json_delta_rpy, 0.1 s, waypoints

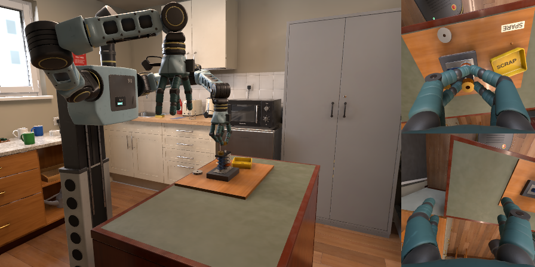R 482 -339 1199, 0 0 -100, 0 100 0, 112, tips 19 -66 131, 19 66 131, -19 66 131, -19 -66 131. L 509 121 1015, 0 0 -100, 40 92 0, 0, tips 19 8 126, 19 -3 124, -19 -17 130, -19 16 130. Base. Camera 737 -995 1253, -27 95 -18, 96 27 -1

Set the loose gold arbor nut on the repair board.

{"right": {"position": {"x": 0.4, "y": 0.8, "z": -0.3}, "rotation": {"roll": -0.1, "pitch": -0.1, "yaw": 0.0}}, "left": {"position": {"x": -20.1, "y": 38.3, "z": -17.7}, "rotation": {"roll": 0.1, "pitch": 0.1, "yaw": -29.5}, "thumb": {"thumb_x": 0.0, "thumb_y": 3.0, "thumb_z": 2.0}, "index": {"index_x": 0.0, "index_y": -3.5, "index_z": 2.0}, "middle": {"middle_x": 0.0, "middle_y": 15.0, "middle_z": -6.0}, "ring": {"ring_x": 0.0, "ring_y": -15.0, "ring_z": -6.0}}, "base": {"forward": -0.3, "left": 0.7, "turn_left": 0.0}}
